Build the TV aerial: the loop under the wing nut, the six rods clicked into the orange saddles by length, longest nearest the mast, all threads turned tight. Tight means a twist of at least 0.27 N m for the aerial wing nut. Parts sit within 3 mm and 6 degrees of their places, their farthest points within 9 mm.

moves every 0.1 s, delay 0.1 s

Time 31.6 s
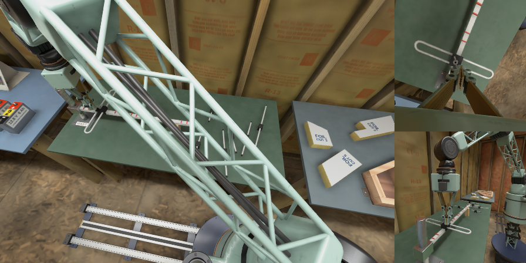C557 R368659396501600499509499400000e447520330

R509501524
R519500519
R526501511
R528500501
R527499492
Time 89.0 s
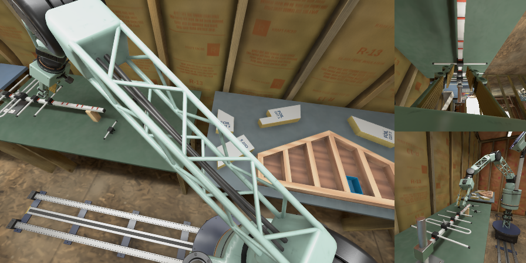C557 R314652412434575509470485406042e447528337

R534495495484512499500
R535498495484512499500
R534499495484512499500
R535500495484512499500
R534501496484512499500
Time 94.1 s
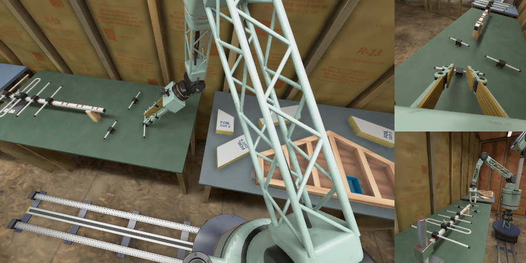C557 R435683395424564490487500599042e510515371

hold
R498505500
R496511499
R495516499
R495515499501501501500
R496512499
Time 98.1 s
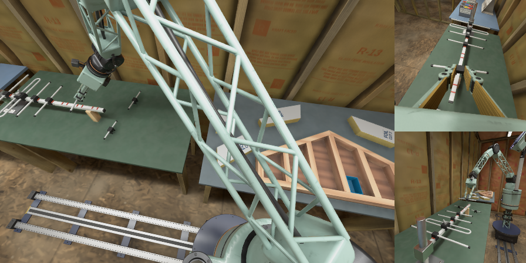C557 R351649406427568508509497600027e467506339

R443510508499507504500
R447515508499507504500
R456518506500505503500
R468520505501503503500
R482518503
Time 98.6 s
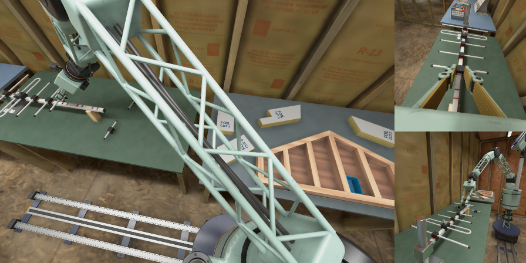C557 R327656409426566513517500599027e453521338

R493516502500501502500
R500511501
hold
hold
hold
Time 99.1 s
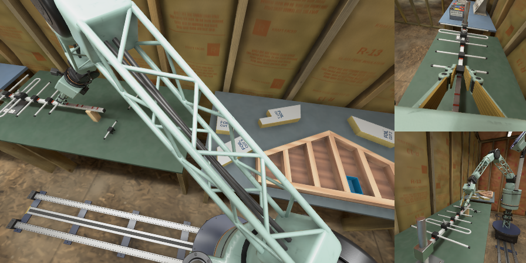C557 R325661410425564514518500598027e451525339

hold
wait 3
R501504500
R501507500
R500509501
R500509500
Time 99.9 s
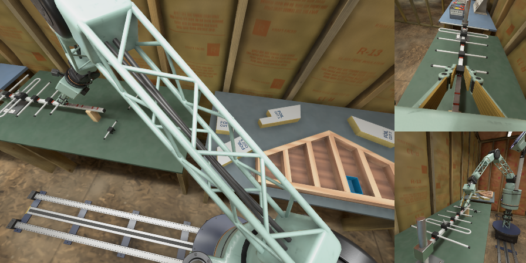C557 R325662410425564514518500598027e451526339

R500509500
R500508500
R500510500501501499500
R501513500
R500518500
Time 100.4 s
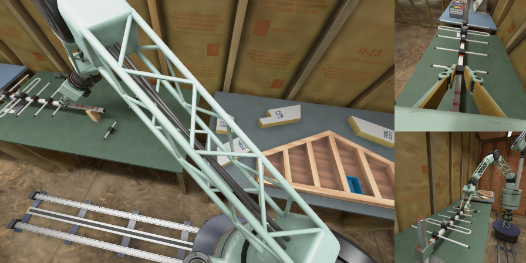C557 R325666410424564515518499598027e449529340

R500521500
R500524500
R501525500
R501524500499500496500
hold
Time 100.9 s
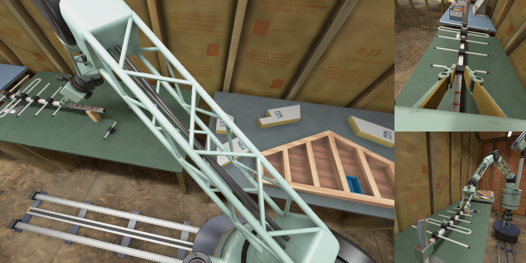C557 R324666410422562514518500598027e449531342

hold
R500516500
R500509500
R500503500
R501498500
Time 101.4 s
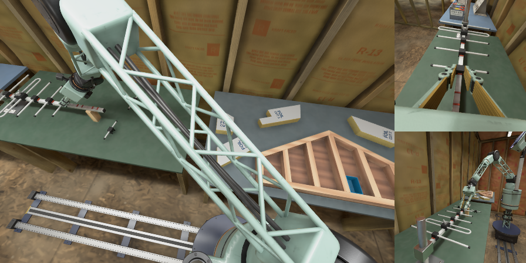C557 R325666410424563514518500598027e450529341

R501497500
hold
hold
R501499500500500500515
R501500500
R501501500
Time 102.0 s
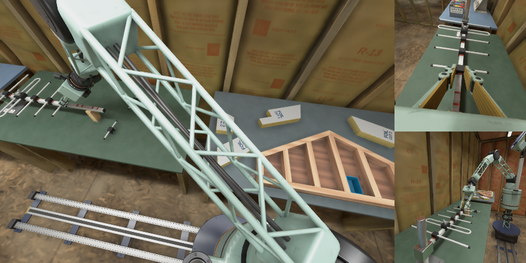C557 R325666410425564513518500598027e450529340

hold
hold
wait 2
R502493500
R505486500
R512481501
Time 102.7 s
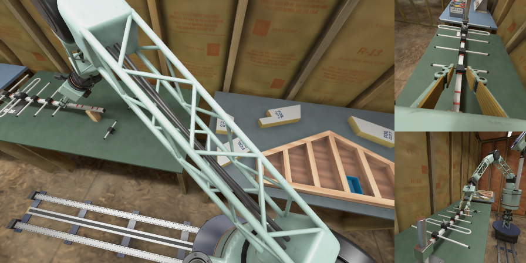C557 R326665410425564514518500598042e451527340

R519485503500501500500
R531487509
R542489513500501501500
R551492516500501501500
R555497517500501501500
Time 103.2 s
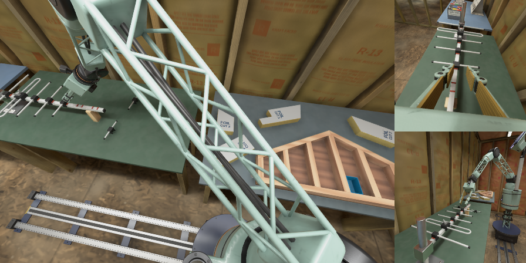C557 R340657414424563516520499598042e461516342

R556504517500502501500
R556510518499502501500
R556516517499501501500
R555519518500501501500
R553523516500501501500
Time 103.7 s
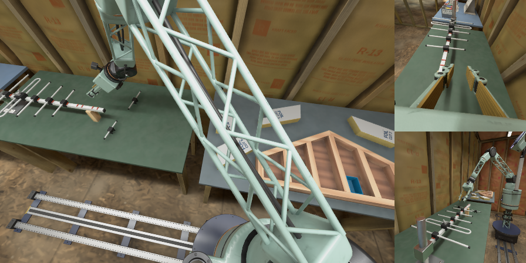C557 R369661423423561519523499597042e476514352

R552523516500502502500
R552524517500502502500
R552524517500502501500
R550525516500502501500
R547525515
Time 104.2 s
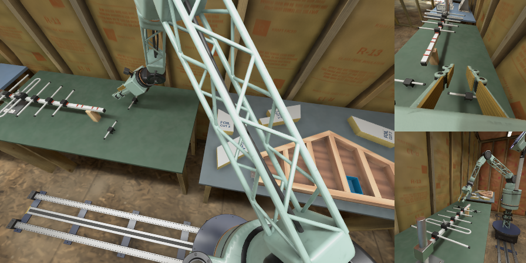C557 R396672431422558522527499596042e490520365

R539522513500501501500
R530517510
R516515506
R505512503
R499508501
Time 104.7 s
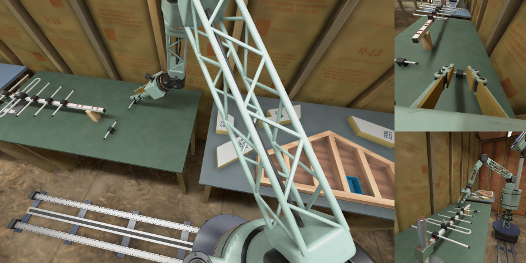C557 R411682437421557523528500596042e497527373

hold
hold
hold
R498505500
R496510500
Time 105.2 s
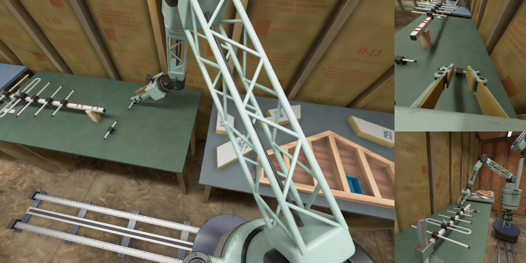C557 R411684437421557523528500596042e497528373

R495515501
R495514502
R496511502500501500500
R497508500
R499504500
